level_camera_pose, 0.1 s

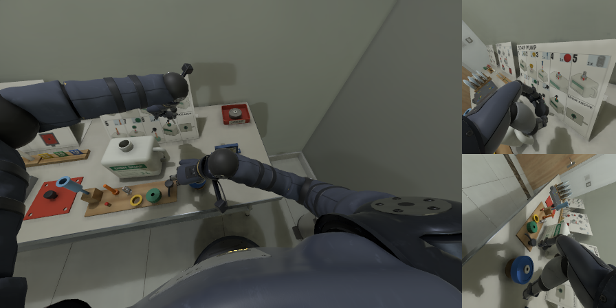R -133 498 244, -7 90 42, -99 0 -17, 96, tips 15 -9 124, 24 102 125, 6 102 125, -10 40 66, -21 39 60. L -246 413 480, -1 97 24, 93 10 -34, 24, tips 15 -27 124, 24 -66 125, 6 -66 125, -10 -43 56, -22 -41 51. Base. Head -16 55. Camera 1416, 0 82 57, 100 0 0
R467625311493590542401500483096t500500500i500500500m500500500r500500500l500500500 L438603370499597524593510466024t500500500i500500500m500500500r500500500l500500500 B500500500 E500500

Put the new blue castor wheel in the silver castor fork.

R467625312t500499500 L438603370499597524593510466009t502484495i499509498m500507498l501501501
